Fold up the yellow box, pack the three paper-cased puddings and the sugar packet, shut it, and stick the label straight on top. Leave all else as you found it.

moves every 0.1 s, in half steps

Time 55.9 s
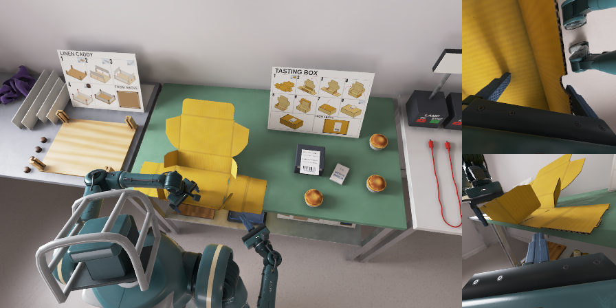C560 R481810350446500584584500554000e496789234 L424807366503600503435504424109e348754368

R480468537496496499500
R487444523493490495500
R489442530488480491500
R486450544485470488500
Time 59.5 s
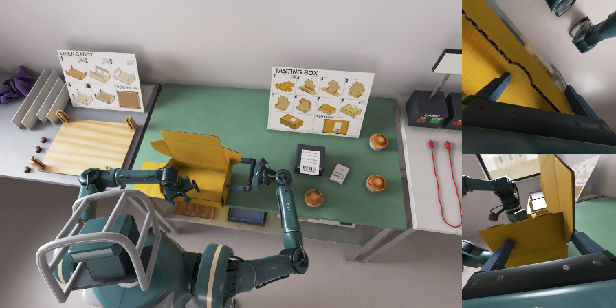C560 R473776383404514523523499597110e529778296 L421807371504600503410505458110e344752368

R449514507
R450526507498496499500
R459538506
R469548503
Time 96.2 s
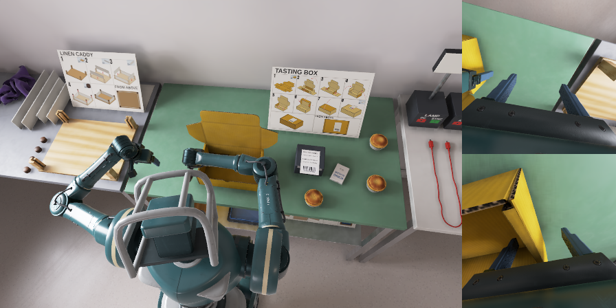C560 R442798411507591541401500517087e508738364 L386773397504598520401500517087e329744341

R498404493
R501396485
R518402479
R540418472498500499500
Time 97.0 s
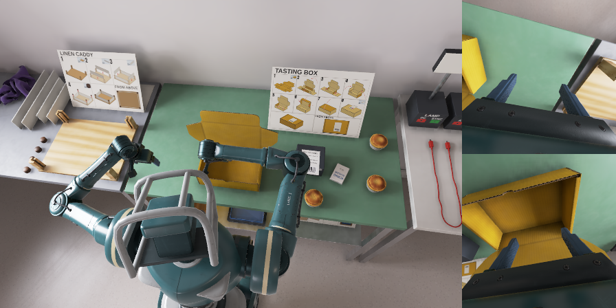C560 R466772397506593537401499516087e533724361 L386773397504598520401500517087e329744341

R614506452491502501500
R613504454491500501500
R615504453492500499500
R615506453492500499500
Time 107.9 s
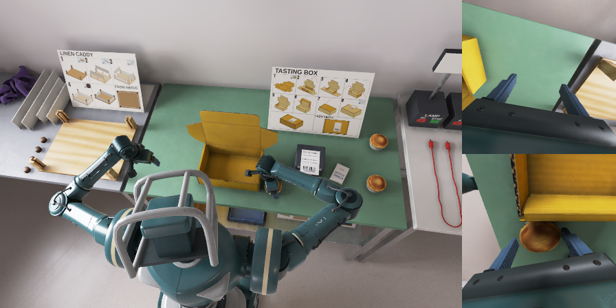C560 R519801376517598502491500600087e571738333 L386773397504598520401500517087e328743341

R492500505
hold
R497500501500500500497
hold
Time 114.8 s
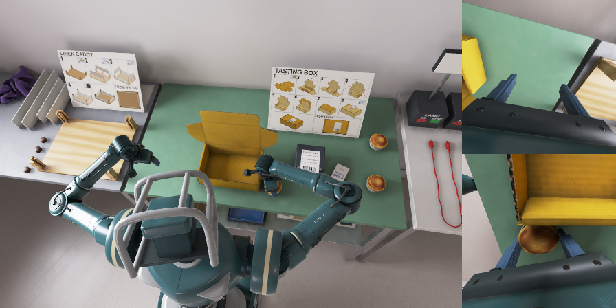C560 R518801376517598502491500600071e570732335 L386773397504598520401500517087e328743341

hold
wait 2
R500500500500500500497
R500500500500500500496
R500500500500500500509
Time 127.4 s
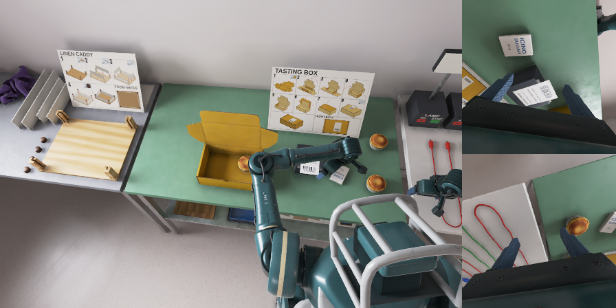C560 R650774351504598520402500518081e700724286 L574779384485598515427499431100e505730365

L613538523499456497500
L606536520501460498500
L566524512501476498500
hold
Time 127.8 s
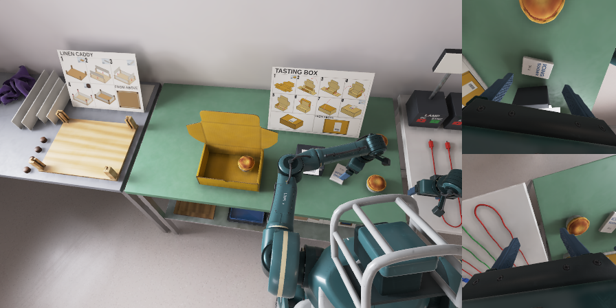C560 R651773351504598520402500518081e700724286 L592785388481598511446499416100e529733363

hold
hold
hold
L494528511501498498500
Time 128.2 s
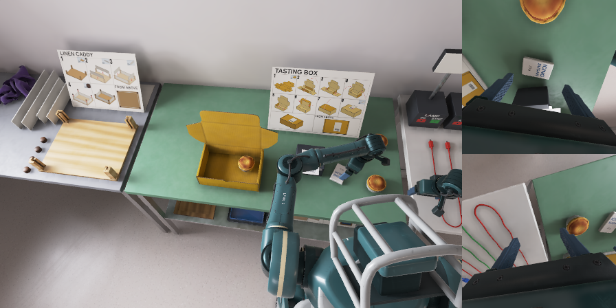C560 R650773351504598520402500518081e700724286 L592786388483598511446500416100e529733363

L484556520
L484570520498498499500
L491568514500498500500
L495560507e501524496
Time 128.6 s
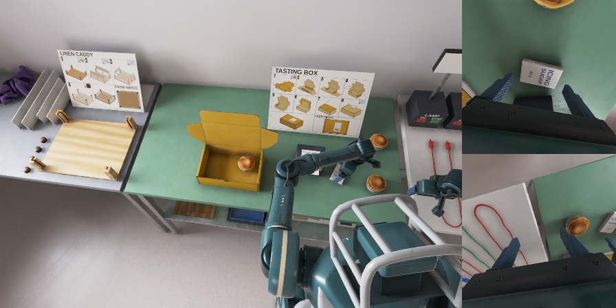C560 R650773351504598520402500518081e700724286 L589801392483598511447500415100e527741362

L497546501e503518497
L500526500e499508497
Le498500499
hold
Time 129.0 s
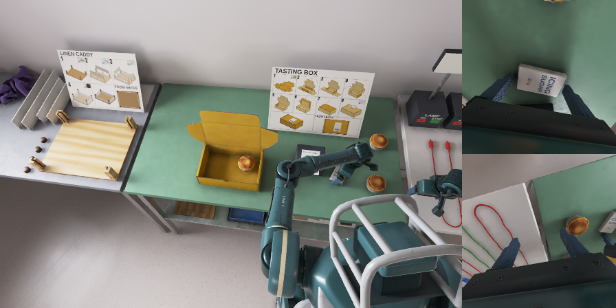C560 R650773351504598520402500518081e700724286 L589805392483598511447500415100e528743362

hold
hold
L500500500500500500497
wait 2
L500500500500500500497
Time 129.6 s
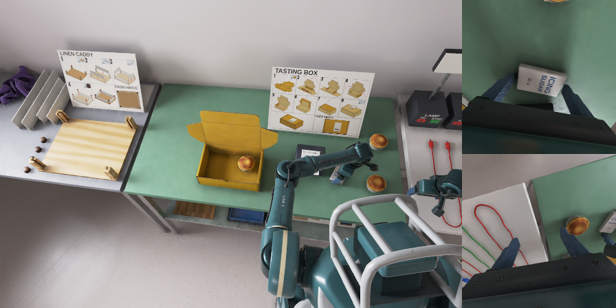C560 R650773351504598520402500518081e700724286 L589805392483598511447500415097e528743362

hold
L500500500500500500497
hold
L500500500500500500497
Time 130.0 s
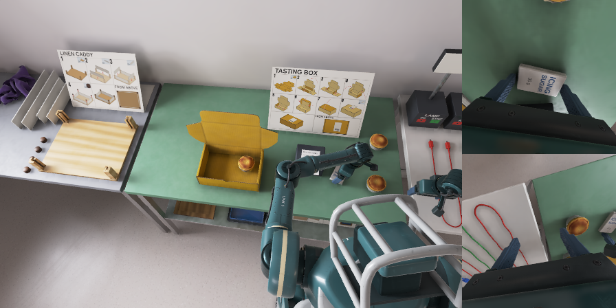C560 R650773351504598520402500518081e700724286 L589805392483598511447501415091e528743362

hold
L500500500500500500497
hold
L500500500500500500497
hold
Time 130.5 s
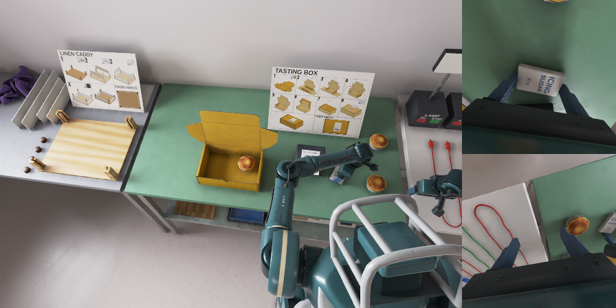C560 R650773351504598520402500518081e700724286 L589805392483598511447500415084e528743362

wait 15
L500498500
L500494500
L500470500
L501434498
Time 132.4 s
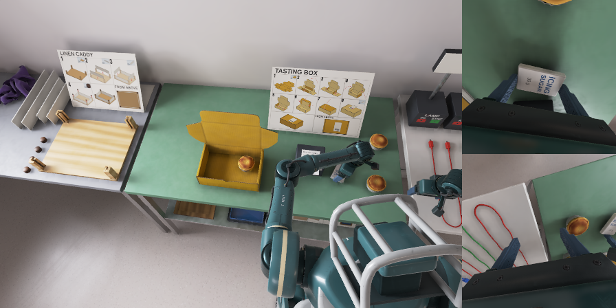C560 R650773351504598520402500518081e700724286 L589800392483598511447500415084e527741362

L504408495
L512396492
L495400485
Re500500500 L460410477500498500500e454442509
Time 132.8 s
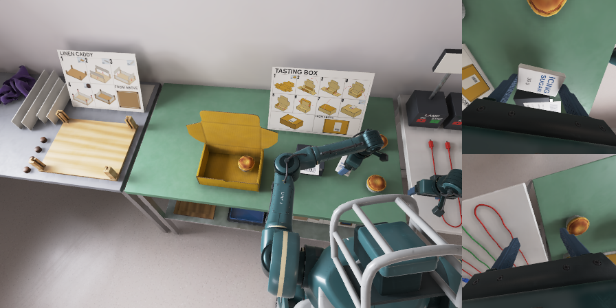C560 R651773351504598520402500518081e700724286 L588779389483598511447501415084e527732364

L426424470500496500500e418422508
L404438467499496502500e402418500
L394450465497496501500e395436491
L390454468e390446481
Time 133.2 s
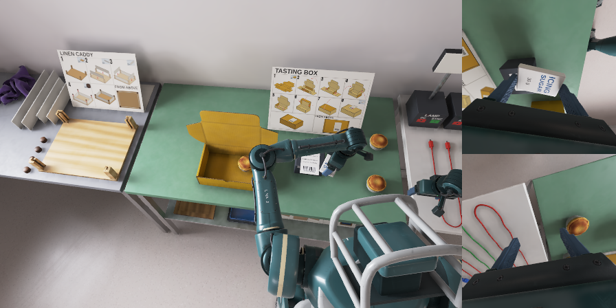C560 R650773351504598520402500518081e700724286 L567765382483598511450501414084e506716364

L385466481499506502500e389458472
L382486501499520502500e385486466
L380504518497532501500e387508460
L380512526499536502500e390518453
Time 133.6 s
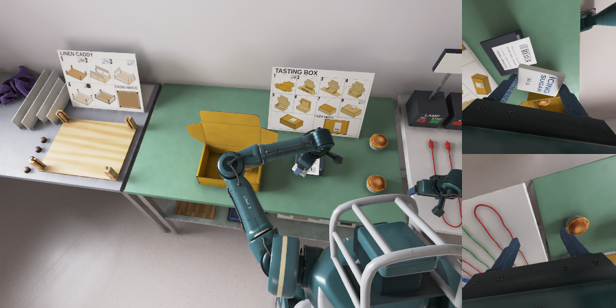C560 R650773351504598520402500518081e700724286 L542763383485598514435501424084e481712356

L381514527500538500500e397522445
L381514527499540502500e403526439
L381514527499540502500e415526435
L383514527500540500500e424522429
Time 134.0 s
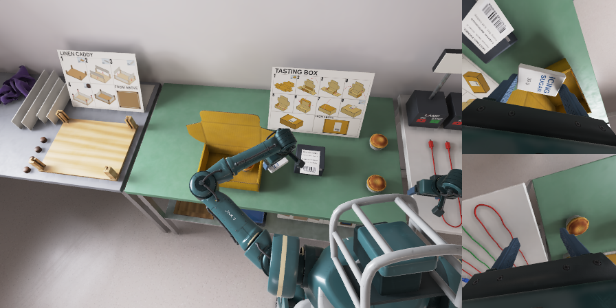C560 R650774351504598520402500518081e700724286 L515766389490598517415500447084e459717343

L383512527502540501500e433528428
L383510527501540503500
L383512527499540502500
L383512527502540501500
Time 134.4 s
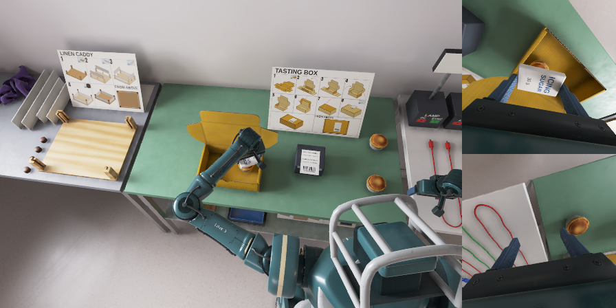C560 R650773351504598520402500518081e700725286 L489768395496598519403501475084e446723328

L384514530502540501500
L389518536501540503500
L403528554501542503500
L427540577500544500500
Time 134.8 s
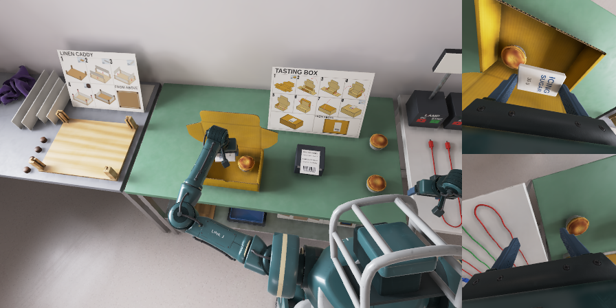C560 R650773351504598520402500518081e700725286 L466774404502598520400501506084e443726321

L455536571500534500500e525496543
L482518536501516503500
hold
hold
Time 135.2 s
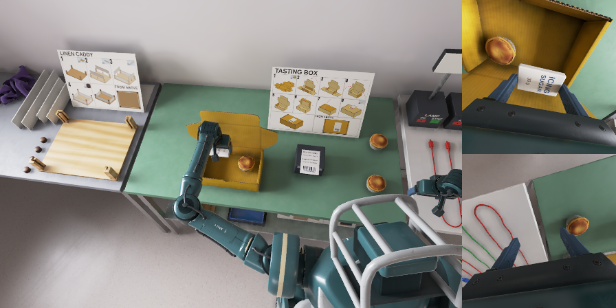C560 R650773351504598520402500518081e700724286 L462777411504598520401500517084e446725327

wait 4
L502498501
hold
hold
hold
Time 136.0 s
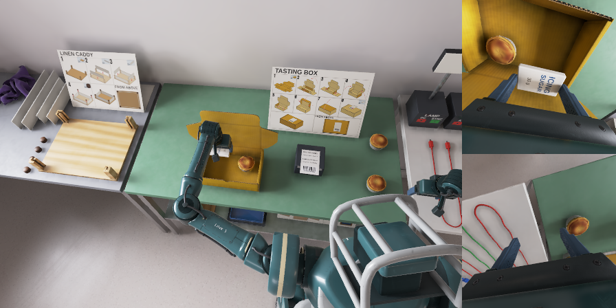C560 R650773351504598520402500518081e700724286 L463777411503598520401500517084e446725327

R489508552506494500506 L502530505
R481516604513488499500 L504562512
R476522623515486499500 L501578513
R476520621517486500500 L502574507
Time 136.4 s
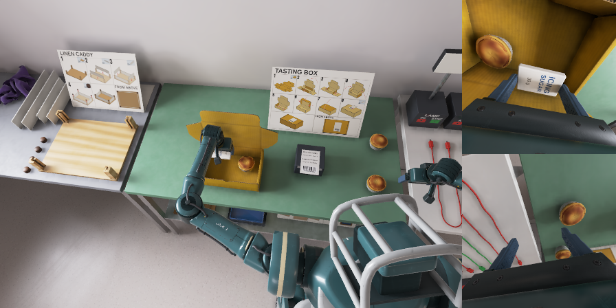C560 R647776369502596528401499511087e696726298 L463788413503598520401500517084e447728329

R477518619519486501500e463506572 L501568503
R476518623520486499500 L500566500
R476520623518486498500 L500552500
R475520621517486500500 L500534500
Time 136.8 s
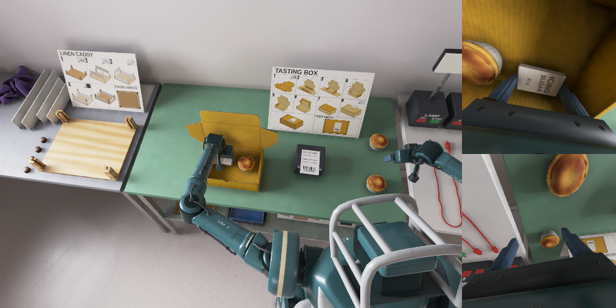C560 R642781396499592540400499500087e687728314 L463802414503598520401500517084e448732331

R475518621519486501500 L500516500
R477516613517488500500
R485510569511492498500
R495502524
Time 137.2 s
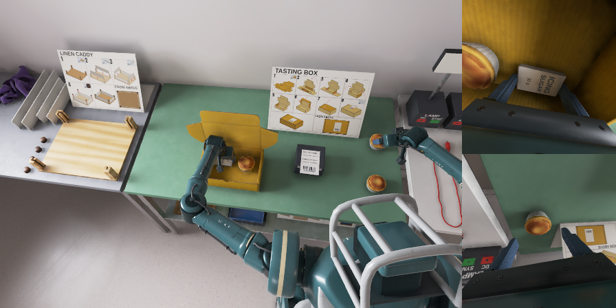C560 R637784417496587549400500491087e677732325 L463804414503598520401500517084e448732331

hold
hold
hold
hold
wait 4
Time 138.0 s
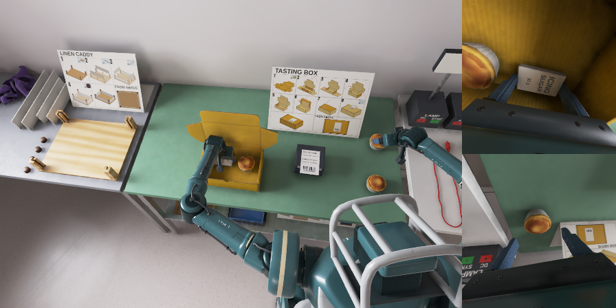C560 R637784418496587550400500491087e677732325 L463804414503598520401500517084e448732331

R499520521 L498500499500500500513
R498540540
R497556537
R499558525 L500496500
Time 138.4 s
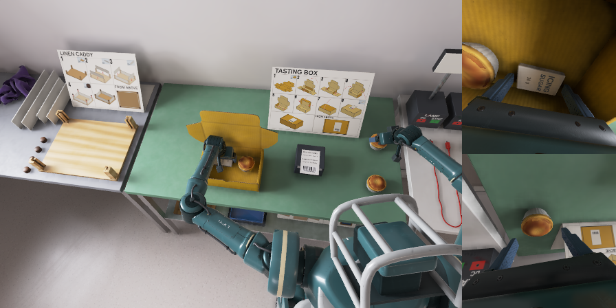C560 R637792424496587549400500491087e671735329 L463804414503598520401500517097e448732331

R500552513 L500466500
R499540504 L501432498
R500522500 L500408494
Re500502500 L499398487e489470483
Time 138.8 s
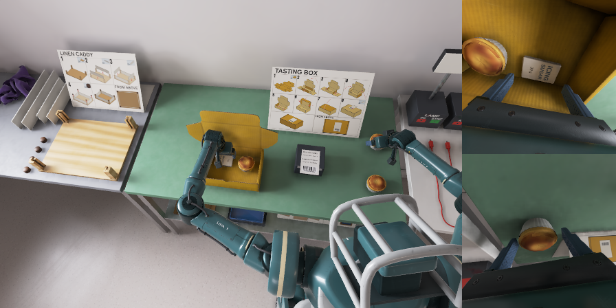C560 R637801425496587550400500491087e669740330 L463791413503598520401500517097e447729329

L505400474
L519412460
L546448445
L576484434
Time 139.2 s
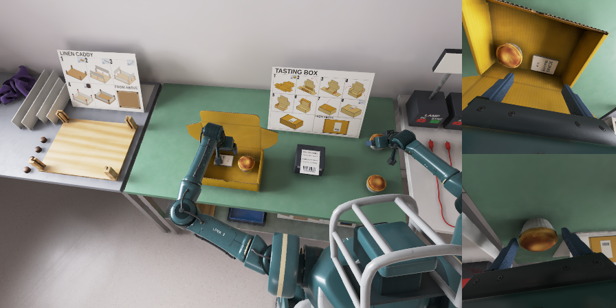C560 R637801425496587550400500491087e669739330 L468773405503598521401500517097e443725322

L595500435
L603504440
L604504443498502499500
L606502443
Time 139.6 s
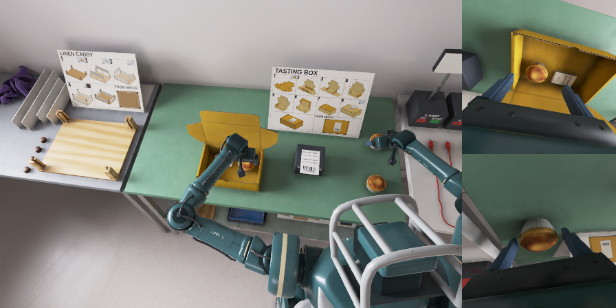C560 R637801425496587550400500491087e669739330 L489773391503598521402499517097e442726321

L606502443e514492526
L606504443e522484538
L606502443
L599502447
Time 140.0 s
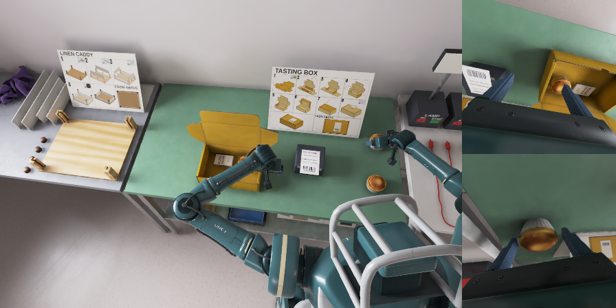C560 R637801425496587550400500491087e669740330 L513773379503598521402499517097e447723329

L559502466
L519502488
R498500499
hold
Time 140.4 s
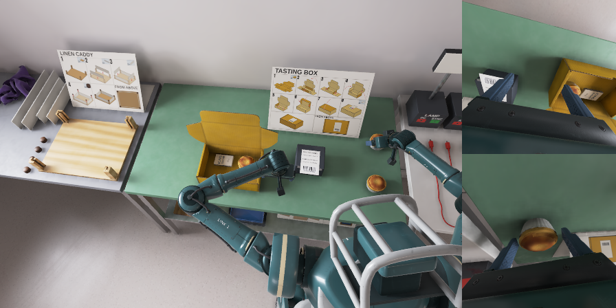C560 R637801425496587550400500491087e669740330 L520773374503598520402500518097e450723333

hold
hold
hold
R500500500500500500497
R500500500500500500496
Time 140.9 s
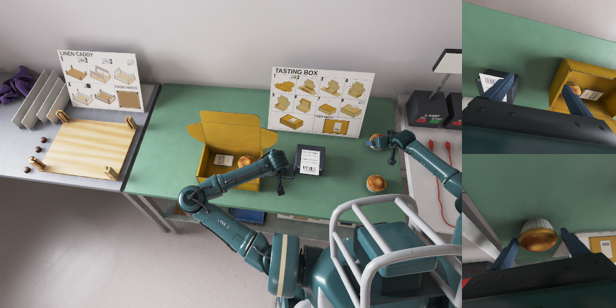C560 R637801425496587550400500491083e669740330 L520773375504598520402500518097e450723333

R500500500500500500497
hold
R500500500500500500497
hold
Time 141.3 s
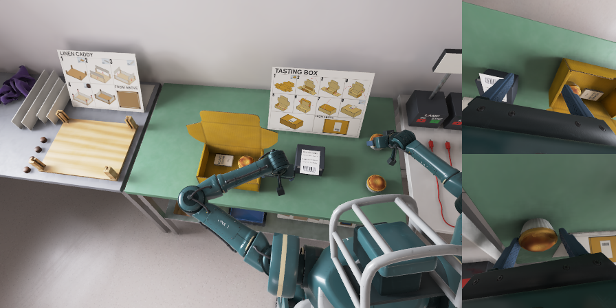C560 R637801425496587550400500491078e669740330 L520773375504598520402500518097e450723333

R500500500500500500497
hold
R500500500500500500497
hold
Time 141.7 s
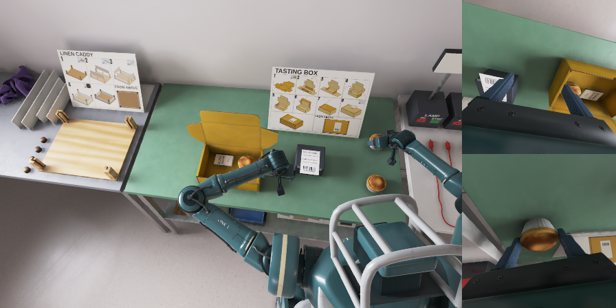C560 R637801425496587550400500491073e669740330 L520773375504598520402500518097e450723333

R500500500500500500497
hold
hold
R500500500500500500497
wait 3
R500500500500500500497
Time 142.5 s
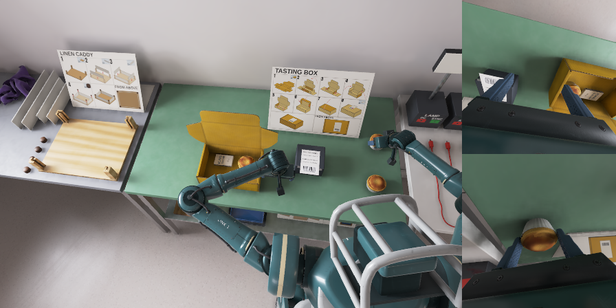C560 R637801425496587550400500491068e669740330 L520773375504598520402500518097e450723333

R500500500500500500496
R500500500500500500508
R500500500500500500508
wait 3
R500500500500500500508
hold
hold
R500496500
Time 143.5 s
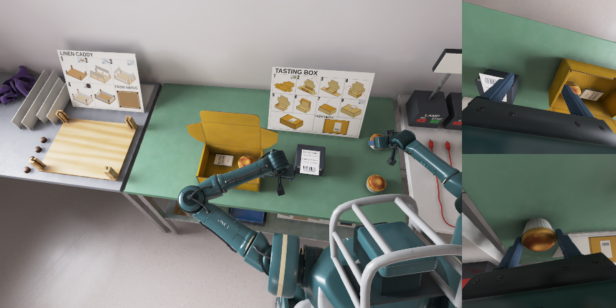C560 R637801425496587550400500491065e669740330 L520773375504598520402500518097e450723333

R500484500
R501450498500500500508
R502416494
R502398484499500502508
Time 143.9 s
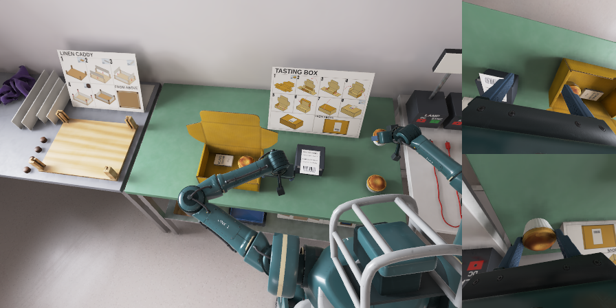C560 R637788424496587550400500491064e671735330 L520773375504598520402500518097e450723333

R505400463497502501500
R512432428494506500500
R520466394487510500500
R526488377483514500500
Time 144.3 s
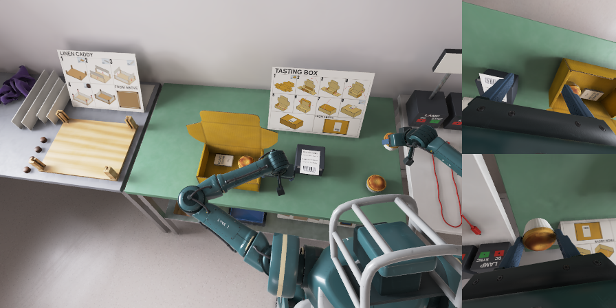C560 R641775406498590544400500497063e681727321 L520773375504598520402500518097e450723333

R526496373482514502500
R524500372482514502500e552486428
R524500372482514502500
R526500371480514501500
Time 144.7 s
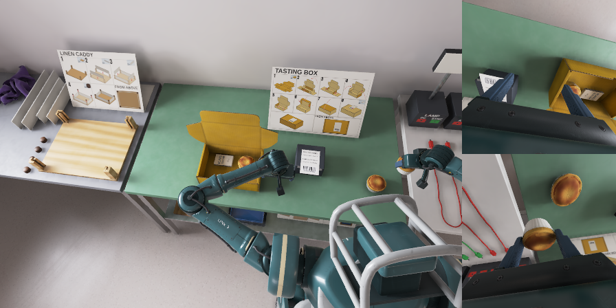C560 R646774378501594533400499508063e693724305 L520773375504598520402500518097e450723333

R526498371480514501500
R524498372483514500500
R523500381483512500500
R515500425487508500500
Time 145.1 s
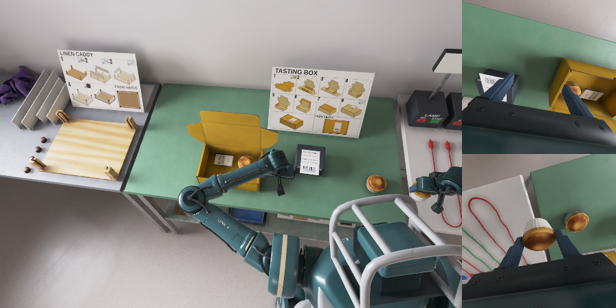C560 R651773352504598522401500517063e700725288 L520773375504598520402500518097e450723333

hold
L499500502
hold
hold
hold
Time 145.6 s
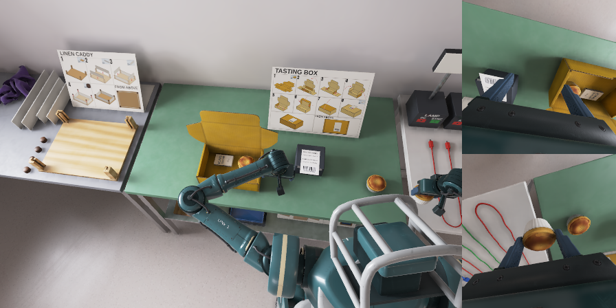C560 R651773352504598520402501518063e700725286 L520773375504598520402500518097e450723333

hold
B500502500
B500504500
R498500499 B500507500
B500510500
